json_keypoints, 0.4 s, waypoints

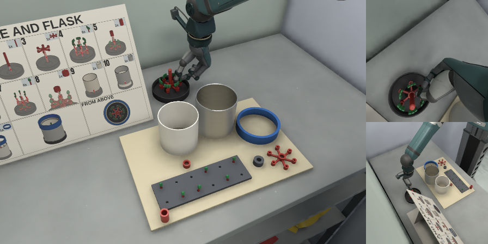R 739 98 33, 7 61 -79, -1 -79 -61, 3, tips 20 22 124, 20 39 114, 6 40 63. Base. Camera 131 447 573, 61 -34 -72, -50 -87 -1
{"arm": {"points": [730.5, 25.7, 128.5, 738.8, 107.4, 40.3, 738.6, 89.2, 26.4], "thumb": [19.9, 21.9, 124.4], "index": [19.9, 39.4, 113.5], "middle": [5.7, 40.1, 63.3]}, "base": [0.0, 0.0, 0.000]}

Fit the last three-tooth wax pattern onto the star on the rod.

{"arm": {"points": [730.5, 25.7, 128.5, 738.7, 106.4, 39.5, 738.6, 90.2, 27.1], "thumb": [19.9, 24.7, 124.4], "index": [19.9, 39.5, 113.5], "middle": [5.7, 39.7, 63.7]}, "base": [0.2, 0.0, 0.001]}
